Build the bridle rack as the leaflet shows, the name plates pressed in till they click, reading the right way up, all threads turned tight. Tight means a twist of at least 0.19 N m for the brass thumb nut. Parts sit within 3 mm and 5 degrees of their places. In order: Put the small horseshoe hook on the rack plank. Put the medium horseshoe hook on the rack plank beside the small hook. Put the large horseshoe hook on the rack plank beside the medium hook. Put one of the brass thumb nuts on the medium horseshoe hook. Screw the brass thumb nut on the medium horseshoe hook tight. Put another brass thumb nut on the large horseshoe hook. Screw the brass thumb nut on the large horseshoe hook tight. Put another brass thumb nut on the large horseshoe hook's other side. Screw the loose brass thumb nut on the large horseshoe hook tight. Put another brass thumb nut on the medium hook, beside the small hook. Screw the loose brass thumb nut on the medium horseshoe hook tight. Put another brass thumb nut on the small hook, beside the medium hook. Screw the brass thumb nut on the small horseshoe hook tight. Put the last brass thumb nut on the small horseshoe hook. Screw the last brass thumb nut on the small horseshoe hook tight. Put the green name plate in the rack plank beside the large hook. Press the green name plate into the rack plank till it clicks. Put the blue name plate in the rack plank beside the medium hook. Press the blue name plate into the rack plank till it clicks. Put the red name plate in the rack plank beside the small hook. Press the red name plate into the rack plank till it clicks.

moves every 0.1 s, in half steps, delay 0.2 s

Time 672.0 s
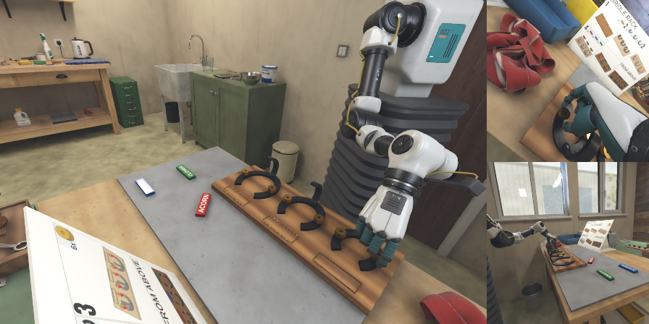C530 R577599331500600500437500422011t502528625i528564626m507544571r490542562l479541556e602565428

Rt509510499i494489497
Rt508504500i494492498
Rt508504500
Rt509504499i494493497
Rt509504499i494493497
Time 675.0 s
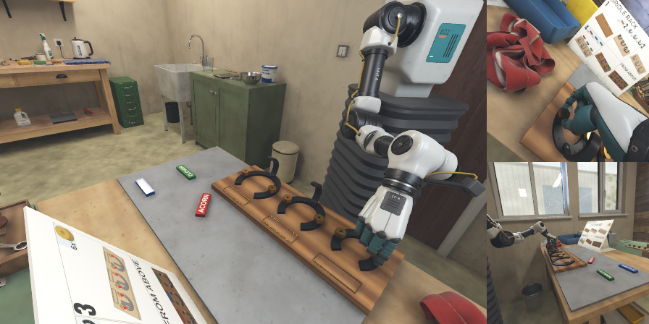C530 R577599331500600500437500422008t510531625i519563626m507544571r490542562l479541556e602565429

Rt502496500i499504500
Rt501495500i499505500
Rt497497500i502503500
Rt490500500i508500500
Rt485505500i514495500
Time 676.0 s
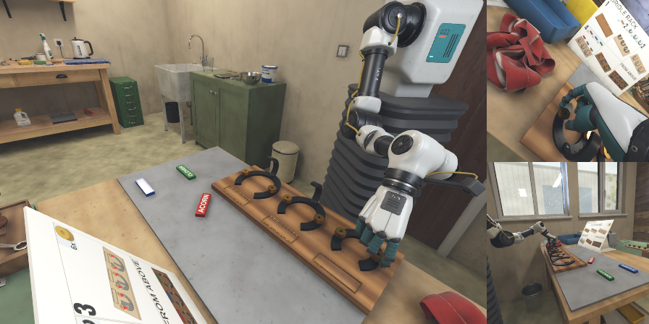C530 R577599331500600500437500422006t499531625i531561626m507544571r490542562l479541556e602565429

Rt508504500i495493498
Rt508504500
Rt509503500i495494498
Rt510504499i494493497
Rt511505498i494493497
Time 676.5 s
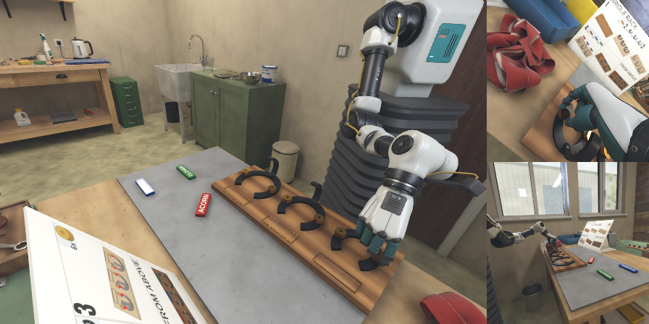C530 R577599330500600500437500422001t503536625i527559626m507544571r490542562l479541556e602565428

Rt511506498i494492497
Rt510508497i494492497
Rt510509497
hold
Rt503498500i499503500
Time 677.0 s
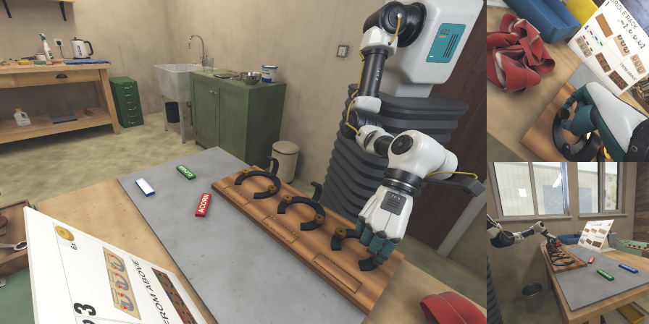C530 R577599331500600500437500422008t509530625i520562626m507544571r490542562l479541556e602565429

Rt501495500i499505500
Rt499496500i500505500
Rt493498500i506502500
R502498502t487503500i512497500
Rt485507500i515493500
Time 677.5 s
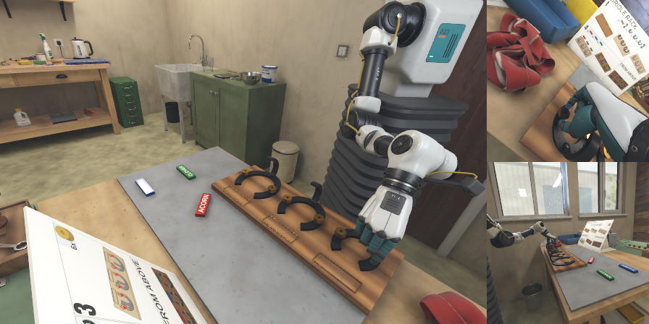C530 R577599331500600500437500422014t515526625i515566626m507544571r490542562l479541556e602565429

Rt490508500i510492500
Rt498509500i502492499
Rt506510499i496490498
Rt508511499i493489497
R502496502t508505500i494492498
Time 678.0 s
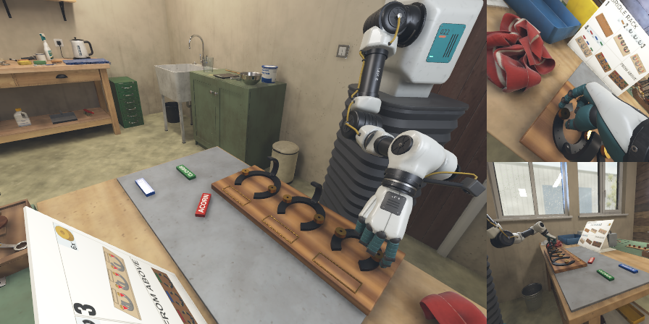C530 R577599331500600500437500422004t499533625i531560626m507544571r490542562l479541556e602565429

hold
Rt509504499i495493497
Rt510504498i495493496
Rt511505498i494493496
Rt511505498i494492497
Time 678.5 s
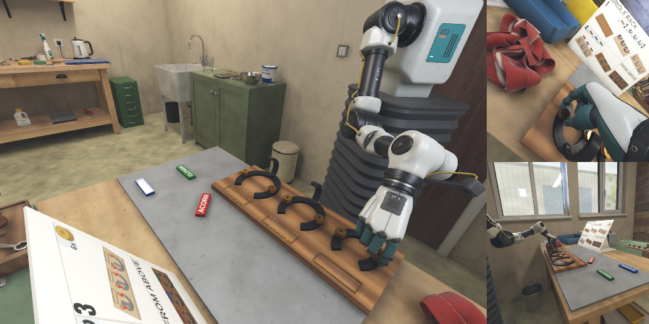C530 R577599330500600500437500422002t503535625i527560626m507544571r490542562l479541556e602565429

Rt510507498i493491497
Rt510508497
hold
Rt505498500i499501500
Rt503495500i499504500
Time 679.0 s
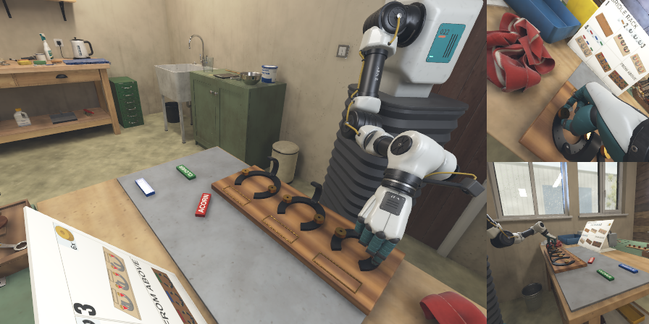C530 R577599331500600500437500422008t511531625i516563626m507544571r490542562l479541556e602565429

Rt502494500i499505500
Rt496497500i503503500
Rt489501500i510499500
Rt485506500i514495500
Rt487508500i513492500
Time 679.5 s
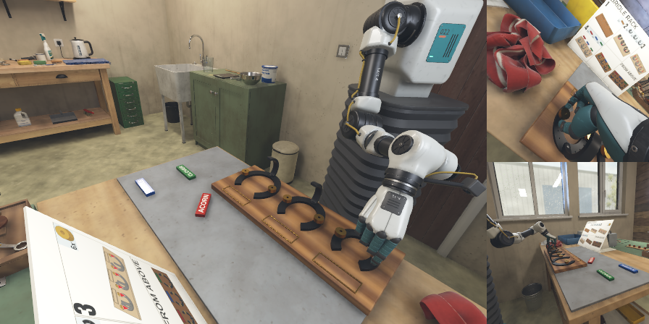C530 R577599331500600500437500422016t514525624i515567626m507544571r490542562l479541556e602565429

Rt494508500i505492499
Rt503509500i498491499
Rt508511499i494490497
Rt509507500i494491498
Rt508504500
